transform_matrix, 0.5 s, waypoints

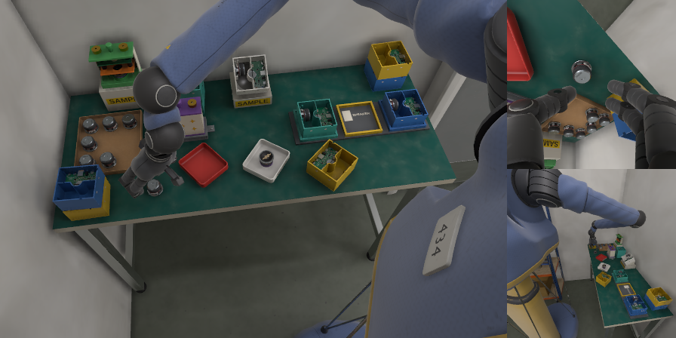R 706 -300 85, 41 -4 -91, 44 88 15, 46, tips 0 -35 176, 15 34 178, -15 34 178. Base. Camera 287 126 980, 15 -50 -85, -96 -27 -1
matrix: -0.799 0.440 0.410 0.706 0.464 0.884 -0.045 -0.300 -0.382 0.155 -0.911 0.085; gripper: 0.046; thumb: 0.000 -0.035 0.176; index: 0.015 0.034 0.178; middle: -0.015 0.034 0.178
base: 0.000 0.000 0.000

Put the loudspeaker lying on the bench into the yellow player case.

matrix: -0.676 0.329 0.660 0.706 0.381 0.922 -0.070 -0.292 -0.631 0.204 -0.748 0.084
